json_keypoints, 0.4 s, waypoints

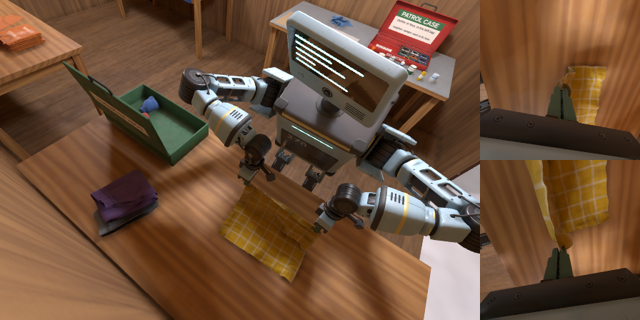R 384 -117 163, 6 1 -100, 100 2 7, 2. L 370 195 146, 12 1 -99, 98 -16 12, 2. Base. Camera 822 49 941, -53 -26 -81, -57 81 11
{"right": {"points": [376.3, -117.8, 282.5, 373.2, -117.2, 162.1, 395.0, -116.8, 163.5]}, "left": {"points": [355.5, 194.3, 265.2, 380.6, 193.4, 147.4, 359.3, 196.9, 144.8]}, "base": [0.0, 0.0, 0.000]}

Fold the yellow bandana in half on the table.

{"right": {"points": [358.6, -118.3, 267.8, 359.7, -117.7, 147.4, 379.6, -117.3, 149.3]}, "left": {"points": [336.3, 194.9, 246.8, 362.4, 193.2, 129.3, 343.0, 197.6, 126.6]}}
